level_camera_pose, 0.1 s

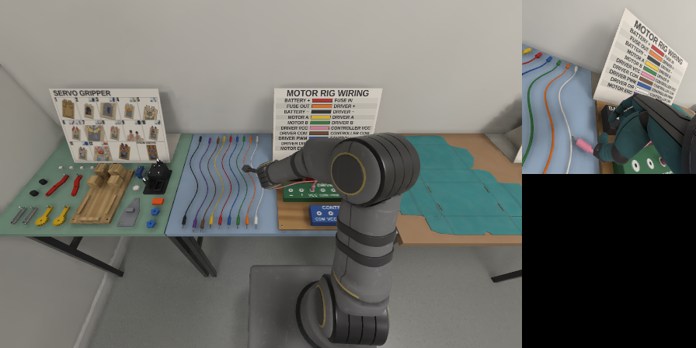R 38 624 480, -17 97 18, 54 -6 84, 12, tips 14 22 91, 14 57 91, 6 36 62. Base. Head 0 52. Camera 702, 0 79 62, 100 0 0
R510656370483597518554494584012t500500500i500500500m500500500 B500500500 E500500

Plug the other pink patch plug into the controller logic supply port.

R507669371472594522560499580012t500500499i500501500
